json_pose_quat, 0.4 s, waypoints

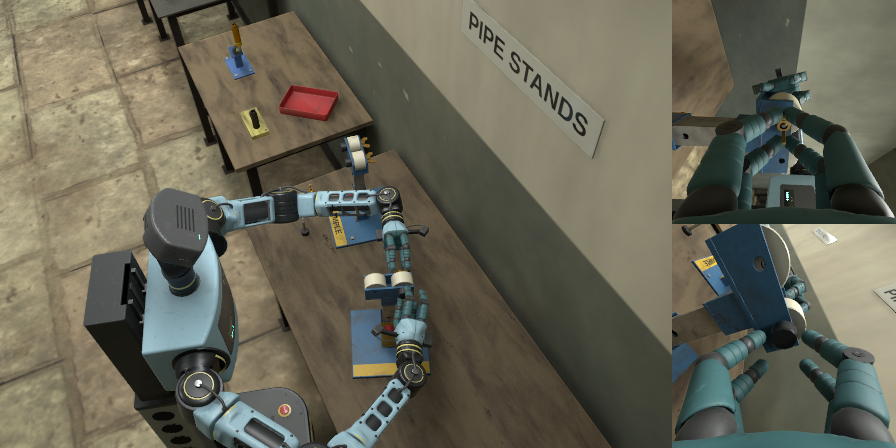R 557 -7 1052, 23 97 -6, 32 -2 95, 36, tips 19 -26 131, 19 26 131, -19 26 131, -19 -26 131. L 548 84 1059, -7 -100 0, 6 0 100, 0, tips 18 6 130, 19 -7 130, -19 -7 130, -19 7 130. Base. Camera 375 -831 2375, 2 64 -77, 99 -13 -8
{"right": {"position": [0.557, -0.007, 1.052], "rotation": [0.032, -0.200, -0.701, -0.684], "gripper": 0.036, "thumb": [0.019, -0.026, 0.131], "index": [0.019, 0.026, 0.131], "middle": [-0.019, 0.026, 0.131], "ring": [-0.019, -0.026, 0.131]}, "left": {"position": [0.548, 0.084, 1.059], "rotation": [0.707, 0.706, -0.002, -0.044], "gripper": 0.000, "thumb": [0.018, 0.006, 0.130], "index": [0.019, -0.007, 0.130], "middle": [-0.019, -0.007, 0.130], "ring": [-0.019, 0.007, 0.130]}, "base": [0.000, 0.000, 0.000]}

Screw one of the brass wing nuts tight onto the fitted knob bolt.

{"right": {"position": [0.556, -0.008, 1.066], "rotation": [-0.246, 0.082, -0.675, -0.691], "middle": [-0.019, 0.025, 0.131], "ring": [-0.019, -0.025, 0.131]}, "left": {"rotation": [0.612, 0.628, 0.320, -0.360], "thumb": [0.018, -0.017, 0.116], "index": [0.019, 0.031, 0.098], "middle": [-0.019, 0.032, 0.096], "ring": [-0.019, -0.033, 0.095]}}
